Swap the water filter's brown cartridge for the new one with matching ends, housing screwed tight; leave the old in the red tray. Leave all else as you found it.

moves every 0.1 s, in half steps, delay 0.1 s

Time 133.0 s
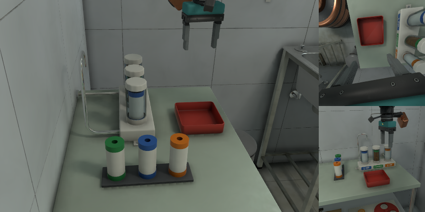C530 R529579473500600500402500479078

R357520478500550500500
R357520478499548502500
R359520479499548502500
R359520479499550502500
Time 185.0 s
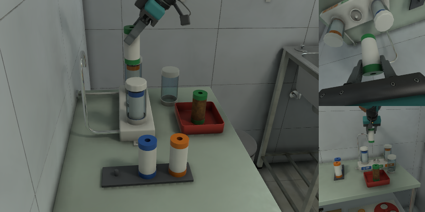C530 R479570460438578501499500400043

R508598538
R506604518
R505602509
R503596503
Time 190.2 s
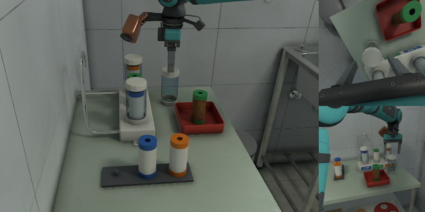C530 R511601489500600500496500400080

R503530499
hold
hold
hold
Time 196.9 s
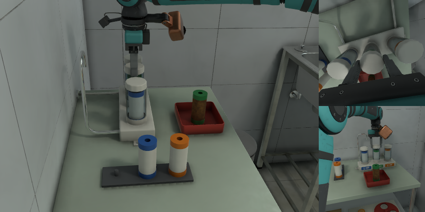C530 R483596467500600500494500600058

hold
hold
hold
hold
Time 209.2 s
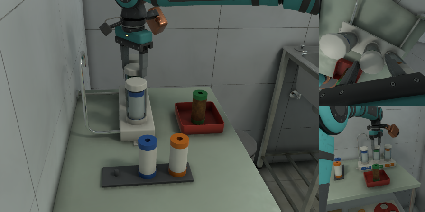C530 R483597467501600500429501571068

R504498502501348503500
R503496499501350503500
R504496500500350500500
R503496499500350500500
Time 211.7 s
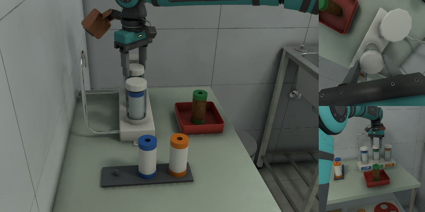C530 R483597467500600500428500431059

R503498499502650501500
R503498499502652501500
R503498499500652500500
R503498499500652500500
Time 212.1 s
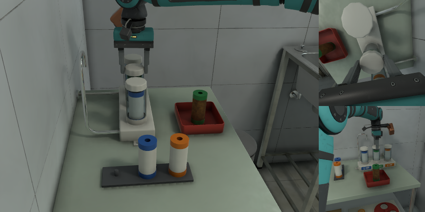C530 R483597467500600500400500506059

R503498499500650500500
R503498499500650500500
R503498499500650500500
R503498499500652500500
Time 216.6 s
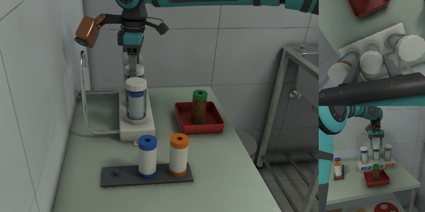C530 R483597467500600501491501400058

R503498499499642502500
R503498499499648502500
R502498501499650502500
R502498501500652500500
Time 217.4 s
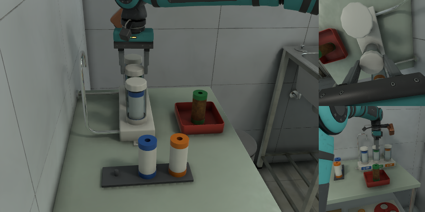C530 R483597467500600500400500496058

R503498499500650500500
R502498501500652500500
R502498501500652500500
R504498500502652501500
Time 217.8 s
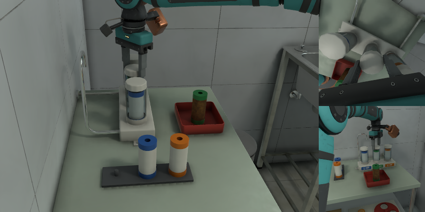C530 R483597467500600500436500577058

R504498500500644500500
R504498500500604500500
R504496500500560500500
hold
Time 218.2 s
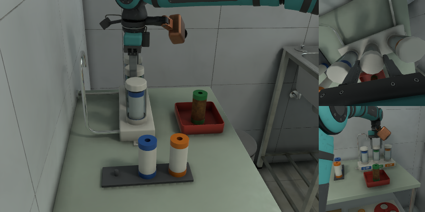C530 R483597467500600500508500600058

hold
hold
hold
R503496499501500498510
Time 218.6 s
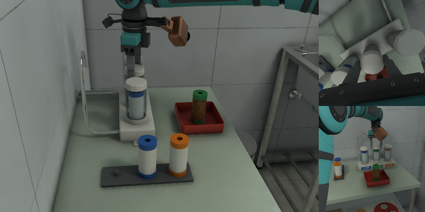C530 R483597467500600500519500598058

hold
hold
hold
R502498501500492500500
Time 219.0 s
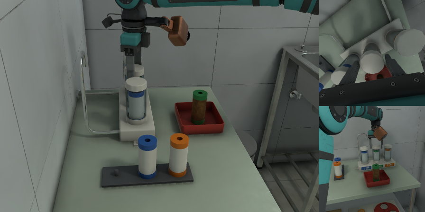C530 R483597467500600500519500598068

R504498502500456500500
R504498502499416502500
R504496500499382502500
R503496499500366500500
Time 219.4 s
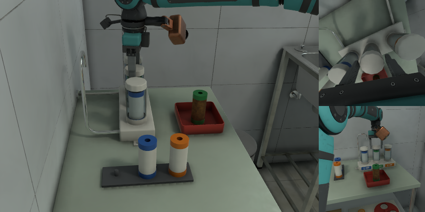C530 R483598467500600500501500600068

R503496499500360500500
R503498499500360500500
R502498501500360500500
R502496501501358503500
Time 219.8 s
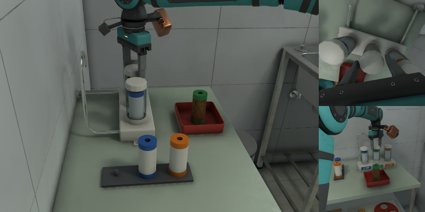C530 R483598467501600500434501575068

R502496501501358503500
R503496499499358502500
R503496499500358500500
R503496499500362500500
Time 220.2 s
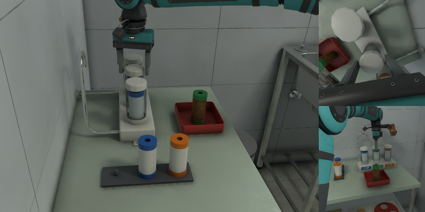C530 R483597467500600500401500517068

R503496499499380502500
R504496500499402502500
R504498502499418502500
R504498502500430500500
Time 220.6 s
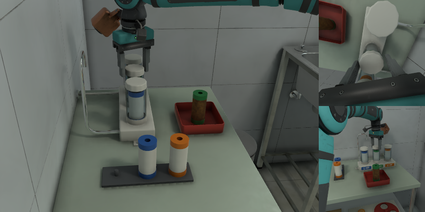C530 R483597467500600500418500442068

R502498501500450500500
hold
hold
R503496499499496502460
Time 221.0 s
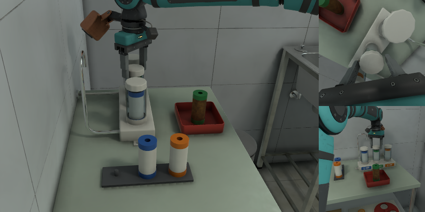C530 R483598467500600500440500420068

R503496499499500502460
R503496499500500500460
R503496499500500500490
R503496499500506500490
R503496499500542500490
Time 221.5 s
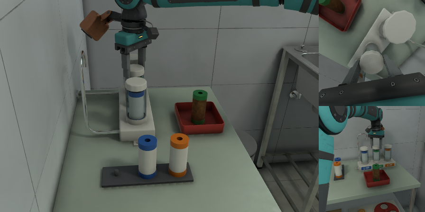C530 R483598467500600500441500419058

R503496499500584500500
R503496499500618500500
R503496499500634500500
R503496499500640500500
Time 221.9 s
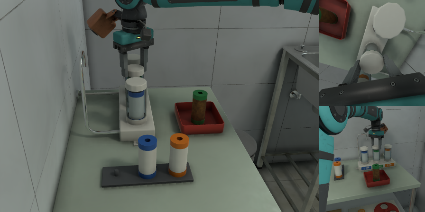C530 R483598467500600500417500444058

R503496499500642500500
R503496499500642500500
R503496499500642500500
R503496499500642500500
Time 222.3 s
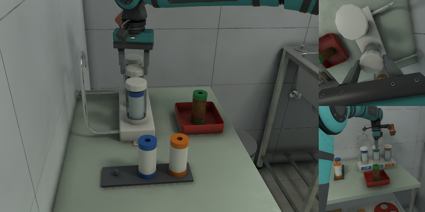C530 R483598467500600500401500516058

R503496499500642500500
R503496499500642500500
R503496499500638500500
R503496499500620500500
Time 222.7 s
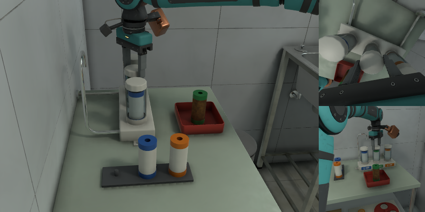C530 R483598467500600500441500581058

R503496499500600500500
R503496499500584500500
R503496499500574500500
R503496499500554500490
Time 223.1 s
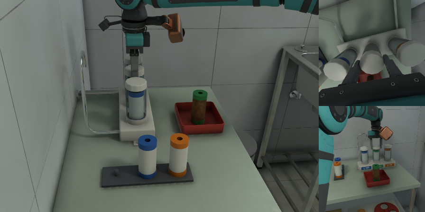C530 R483598467500600500495500600060

R503496499500532500490
R503496499500514500490
hold
hold
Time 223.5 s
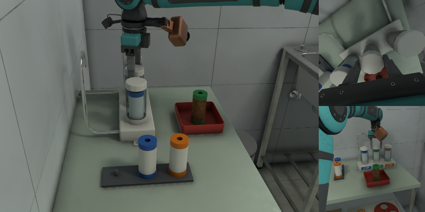C530 R483598467500600501517500598058

hold
hold
hold
R503498499498504499522
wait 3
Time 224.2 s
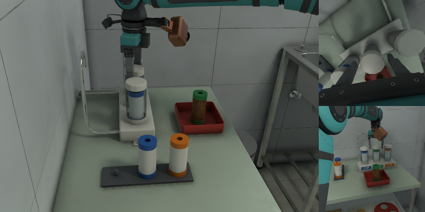C530 R483598467500600500519500598080

R504496502
hold
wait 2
R503470499
R504442500
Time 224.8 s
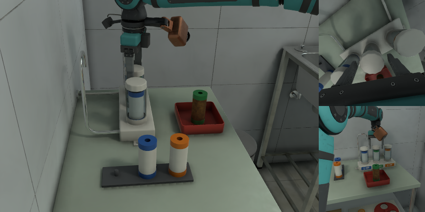C530 R483598467500600500519500598080

R510412496
R524394490
R545392480
R566396472
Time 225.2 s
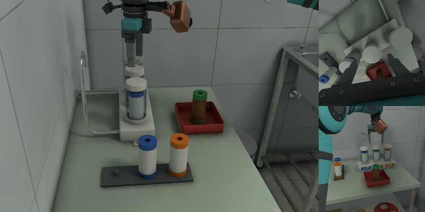C530 R485585466501600500519500598080

R573412470
R567430474
R546456483
hold
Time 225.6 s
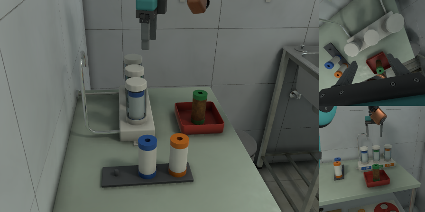C530 R495572462500600500519500598080

hold
hold
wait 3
R505496498
hold
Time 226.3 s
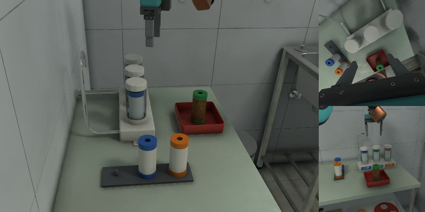C530 R497570461500600500519500598080

hold
R503496499
hold
hold
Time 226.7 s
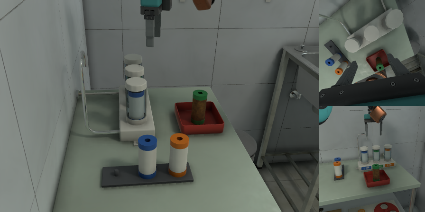C530 R497570461500600500519500598080

hold
hold
hold
hold
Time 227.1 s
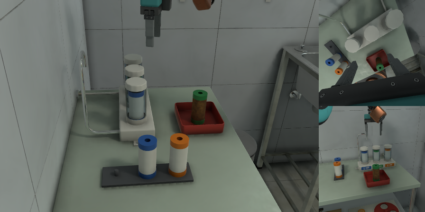C530 R497570461500600500519500598080

done
